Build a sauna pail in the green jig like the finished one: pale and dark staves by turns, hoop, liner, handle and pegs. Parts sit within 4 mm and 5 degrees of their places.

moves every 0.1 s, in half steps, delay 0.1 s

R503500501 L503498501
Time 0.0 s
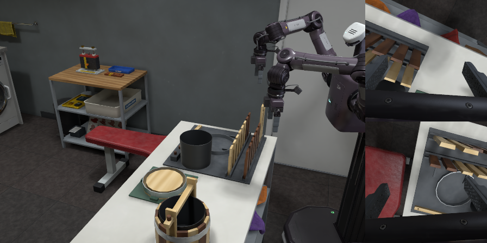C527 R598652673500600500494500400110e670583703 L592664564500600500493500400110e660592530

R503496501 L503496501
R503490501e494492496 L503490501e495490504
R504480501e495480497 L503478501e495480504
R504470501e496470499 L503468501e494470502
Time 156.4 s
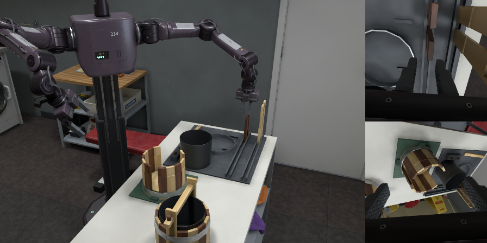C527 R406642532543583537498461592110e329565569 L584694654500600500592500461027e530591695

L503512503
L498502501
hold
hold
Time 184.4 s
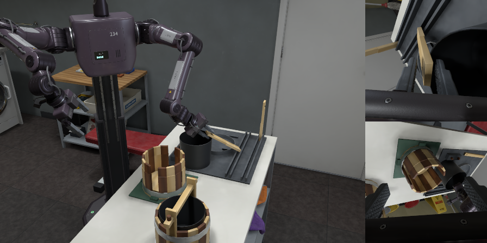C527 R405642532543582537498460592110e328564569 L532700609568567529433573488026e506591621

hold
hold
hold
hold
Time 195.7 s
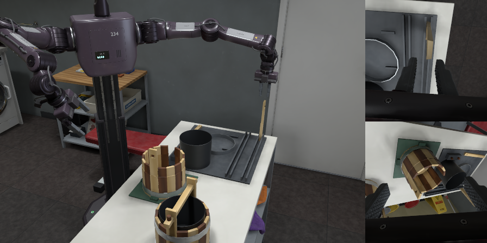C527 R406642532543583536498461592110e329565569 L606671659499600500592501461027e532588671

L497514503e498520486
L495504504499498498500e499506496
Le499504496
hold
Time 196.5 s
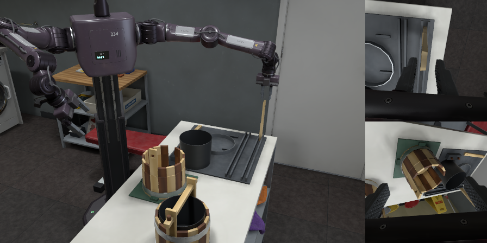C527 R406642532543583537498461592110e329565569 L608675660500600500593500462027e531593667

L490526501
L490546501
L490562501
L492560501500500500473
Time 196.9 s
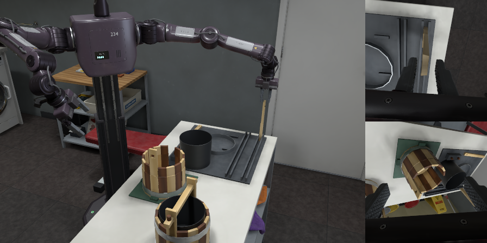C527 R406642532543583537498461592110e329565569 L607681660500600500593500462027e531595668

L491546499
L492526501
hold
L494496502499500498500
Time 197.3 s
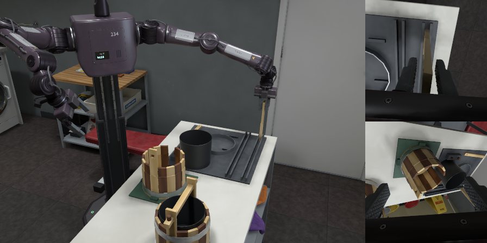C527 R406642532543583537498461592110e329565569 L606692660499600500593501462027e530601667

hold
hold
L494498502
hold
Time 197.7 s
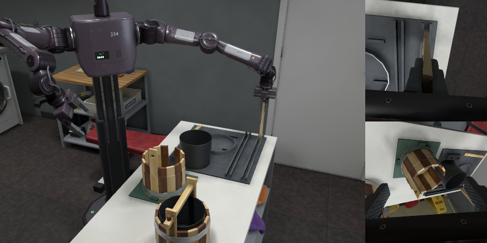C527 R406642532543583537498461592110e329565569 L606692660500600500593500462009e530600668

L494496502
hold
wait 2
L494478502
L492454501
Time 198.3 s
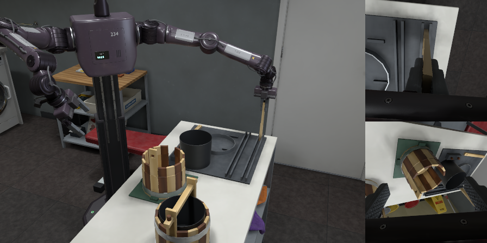C527 R406642532543583537498461592110e329565569 L606691660500600500593500462009e530600668

L485432494500504500500
L475422483500508500500
L453430459500516500500
L433440436500526500500
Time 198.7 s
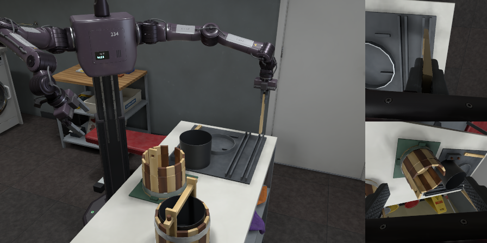C527 R406642532543583537498460592110e329565569 L604677656500600500591500458009e532591672

L421444421500534500500
L417448414501536502500
L416452410501538502500
L415454408500538500500e498472488
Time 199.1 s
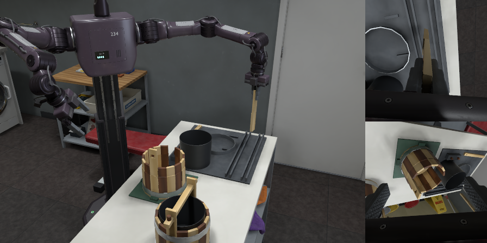C527 R406642533543583537498461592110e329565569 L587666639500600500577500437009e531584685

L416454410498536501500e498458475
L413452415499536503500e497456465
L407458421501538502500e496464463
L400466426500540500500e496468461
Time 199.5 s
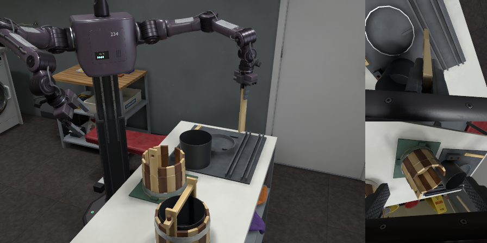C527 R406642532543583537498460592110e329565569 L566655617500600500553500415009e531576681

L393474432500540500500e496474461
L387480438498540501500e496478461
L381490446499540503500e494478464
L377496452501540502500
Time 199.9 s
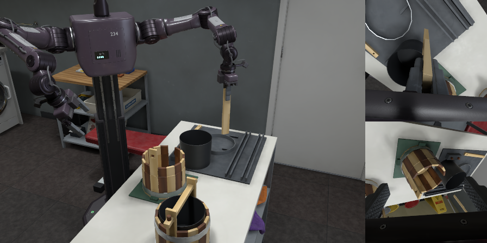C527 R406642532543583537498461592110e329564569 L545651604501600500528500404009e530572676

L376496455500538500500
L376498457498538501500
L378498456499540503500
L378500456501540502500e478476427
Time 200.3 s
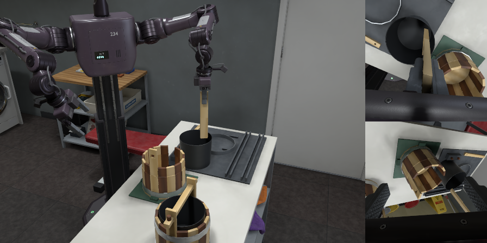C527 R406642532543583537498461592110e329564569 L518651594501600500498500400009e529568667

L381512457500538500500e471478417
L385530458500538500500e467490414
L405562468500530500500e471512419
L431590476498522501500e476534428
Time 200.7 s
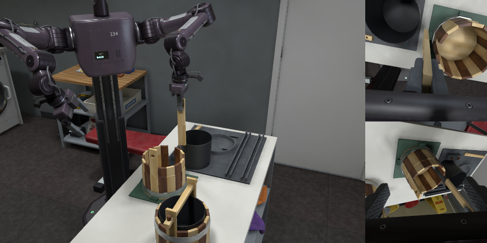C527 R405642532543582537498461592110e329565569 L491659583501600501467501405009e521565646

L462600487499512503500e489554447
L487596494e494554462
L501572496498500501500
L501544497
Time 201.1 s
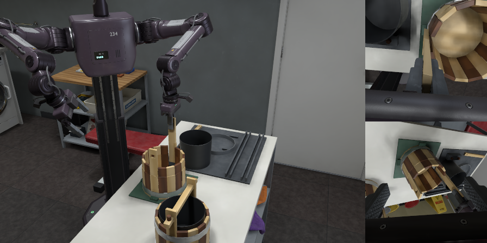C527 R406642532543583537498461592110e328564569 L485679581500600500462500407009e519575638

L500520500
hold
hold
L501498502
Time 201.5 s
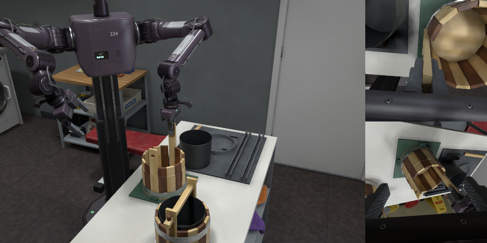C527 R405642532543582537498461592110e328564569 L485681580500600500462500407009e519576637

hold
L497502499
L494508494
L494508494
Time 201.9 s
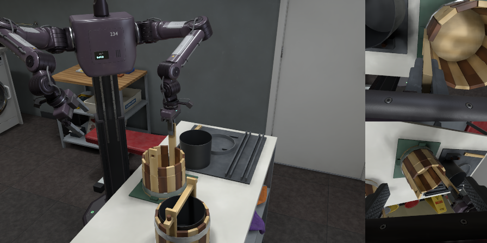C527 R405642532543582537498461592110e328564569 L485682580500600500462500407009e519577636

L494506496
L497508499
L499514503
L501522504
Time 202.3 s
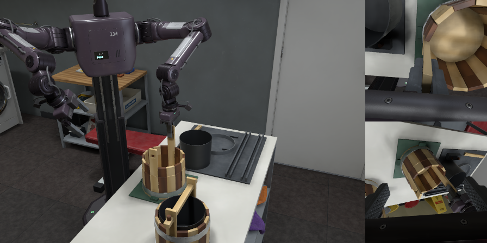C527 R405642532543582537498460592110e328564569 L484685578500600500462500407009e517578634

L501526502
L501526502
L499520503
L499512503
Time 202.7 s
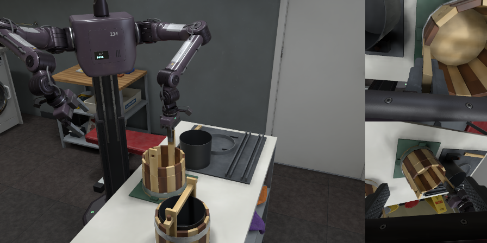C527 R405642532543582537498461592110e328564569 L484690578500600500462500407009e517581633

hold
hold
hold
L501510504500500500518
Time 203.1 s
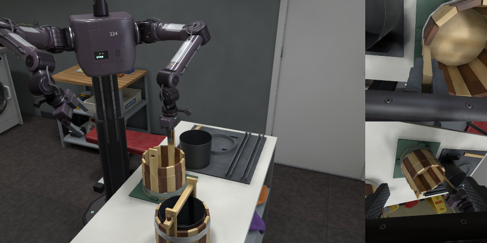C527 R405642532543582537498461592110e329564569 L484690578500600500462500407009e517581632

hold
hold
hold
L499498503498500501500
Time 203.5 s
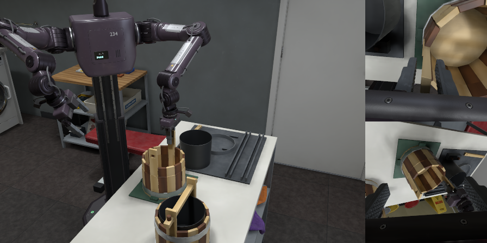C527 R405642532543582537498460592110e329564569 L484692578500600501462501407027e516582632

hold
L499488504
L501470502
L501444504500498500500
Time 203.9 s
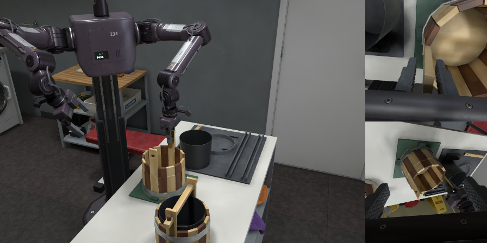C527 R405642532543582536498461592110e328564569 L484690578500600500462500407027e517582633

L504414511500492500500e507456521
L514406529500478500500e518454541
L530430560500452500500e532476565
L545468586500430500500e543502587
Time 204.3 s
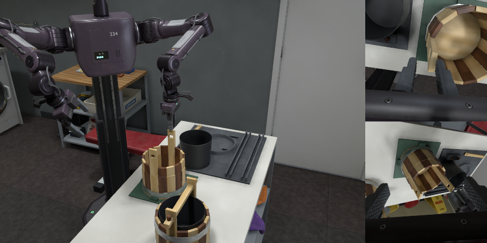C527 R405642532543582537498460592110e328564569 L486672582500600499474499403027e520573639

L555504602500416500500e542520596
L558530607501412502500
L559548609501410502500
L557556608502410499500
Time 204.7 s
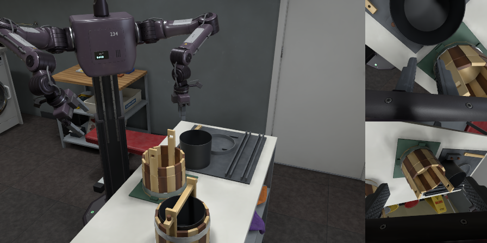C527 R406642532543582537498461592110e329564569 L500676607500600499545499411027e531580669

L554564606502410499500
L550570601500414500500
L549578598500418500500
L546588590500424500500
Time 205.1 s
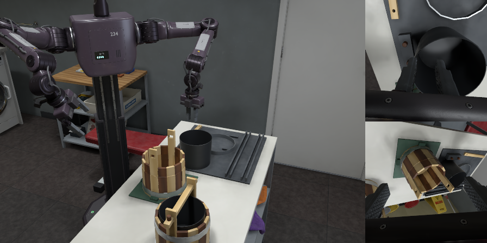C527 R406642532543582537498460592110e329564569 L511690627500600500587500451027e531587688

L541600579500434500500
L533604563501448497500
Re508498497 L522602541499464498500e506520473
L511588522500480500500e508524461
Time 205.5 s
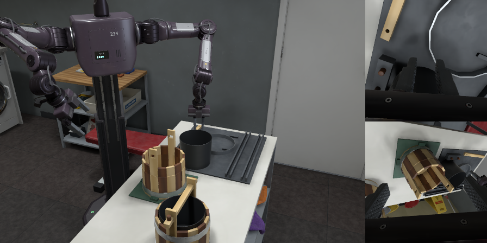C527 R406642533543583536498461592110e329565569 L519712643500600500600500495027e529592698

L502566512500492500500e506524462
L497536505e503516478
L497512503
hold
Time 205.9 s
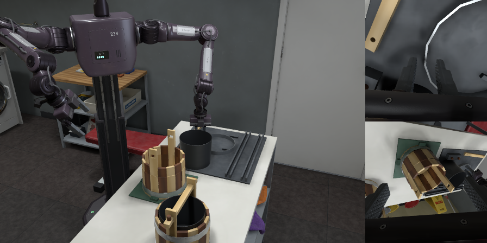C527 R406642532543583537498460592110e329564569 L521725644500600500600500501027e530596691

hold
hold
hold
hold
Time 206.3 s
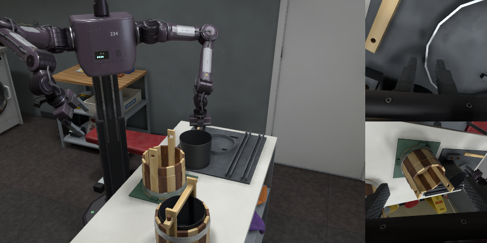C527 R406642532543583537498461592110e329564569 L520724644500600500600500501027e530596691

L496498499
L495498497
hold
hold
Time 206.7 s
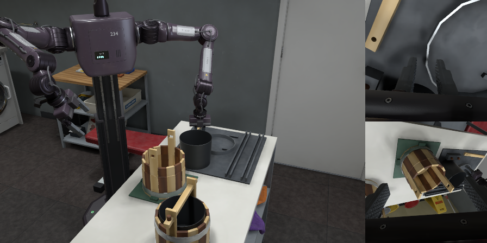C527 R406642532543583537498461592110e329564569 L520724644500600500600500500027e530596691

L498500501500498500500
hold
L499510503
L500530506
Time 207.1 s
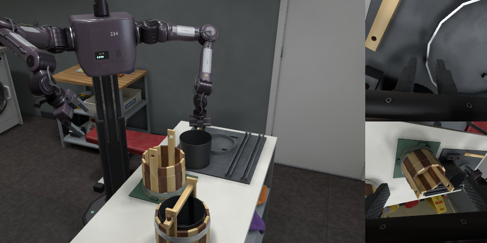C527 R406642532543583537498461592110e329564569 L520726644500600500600500501027e530597690

L500542506500502500500
L499542504
L499530504
L499514503
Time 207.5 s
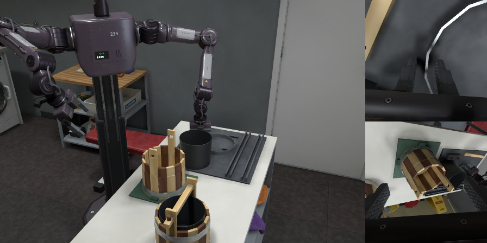C527 R406642532543583537498461592110e329564569 L520734645500600500600500501027e531600685

hold
hold
L498496501500500500473
hold
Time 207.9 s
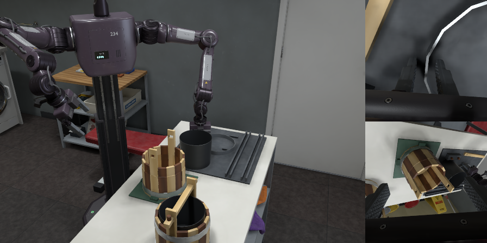C527 R406642532543583537498461592110e329564569 L520735645500600500600500501027e531601684

L498498501
hold
hold
hold
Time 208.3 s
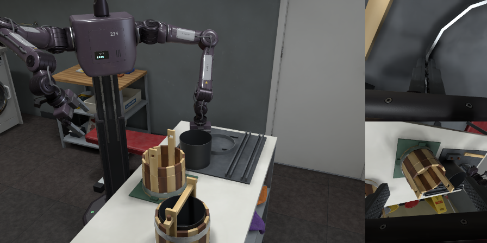C527 R406642532543583537498461592110e329564569 L520735645500600500600500501003e531601684

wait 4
L497498503
hold
hold
L497478503
L497452503
L497414503
L497384503
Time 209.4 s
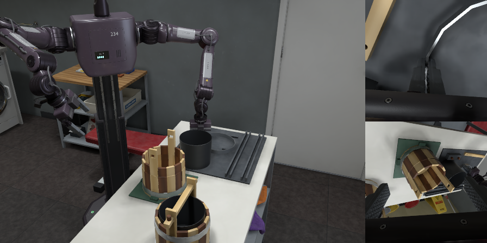C527 R406642532543583537498460592110e329564569 L520730645499600500600501500004e531599688

L494366500
L494360494499500496500
L486364482499502496500
L475372468501504497500
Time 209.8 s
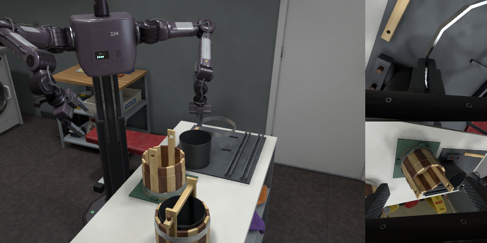C527 R405642533543583536498461592110e329564569 L519699644499600500600501500003e526589708

L460384450501508497500
L446400433501510497500
L433422419501512497500
Re504500499 L422442410502514499500e531490372
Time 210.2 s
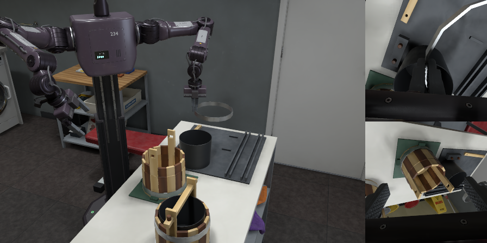C527 R406642532543583537498461592110e329564569 L510676632500600501600500495003e529590697

Re502500499 L416462404500514500500e520468350
L416478399499514498500e502446339
L412490400501516497500e480432332
L412494400501516497500e459432339
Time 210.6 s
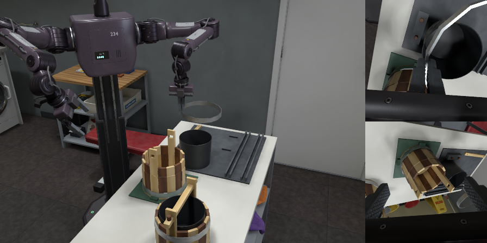C527 R406642532543583537498461592110e329564569 L492670611500600502599501484003e530579663

L412496400499514498500e443456352
L412498400499516498500e432480364
L412498400499516498500e421488374
L412496400499514498500e411480388
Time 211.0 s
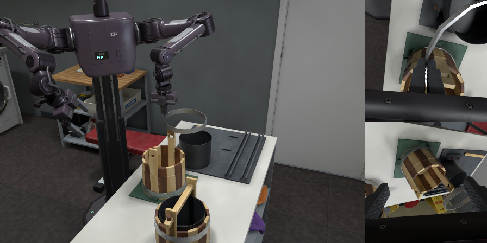C527 R405642532543582537498461592110e329564569 L473670588500600504596501473003e516572634

L422496410497514499500e408486406
L433496423497512499500e417496426
L451496447499508498500
L473496469497506499500
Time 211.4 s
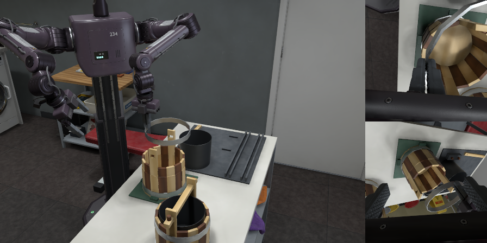C527 R405642532543582537498460592110e328564569 L456670569501600504593501464003e499571618

L489496487
hold
hold
hold
